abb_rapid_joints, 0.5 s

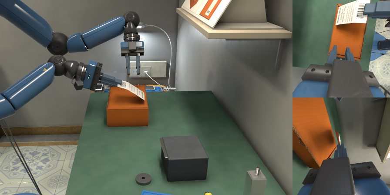R joints -37 -2 114 -53 -61 -39, 554 -52 146, 94 -16 -31, 30 -6 95, 0. L joints -2 40 74 35 -112 -83, 634 76 144, -5 -53 -85, -99 15 -3, 28. Torso joints 651. Base. Camera 420 -1098 542, 21 90 -40, 98 -22 1
T_ROB_R: MoveAbsJ [-37.1,-2.2,114.1,-52.9,-60.6,-38.7], vmax, fine, tool0;
T_ROB_R: g_MoveTo 0.2;
T_ROB_L: MoveAbsJ [-2.2,39.8,74.0,34.6,-111.7,-83.1], vmax, fine, tool0;
T_ROB_L: g_MoveTo 28.5;
Set_torso [650.8];
Set_base [0.0,0.0,0.0];

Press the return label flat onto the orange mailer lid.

T_ROB_R: MoveAbsJ [-40.9,0.5,110.5,-55.5,-63.1,-35.7], vmax, fine, tool0;
T_ROB_L: MoveAbsJ [-2.2,39.8,73.9,34.7,-111.6,-83.2], vmax, fine, tool0;
Set_base [-0.2,0.0,0.0];
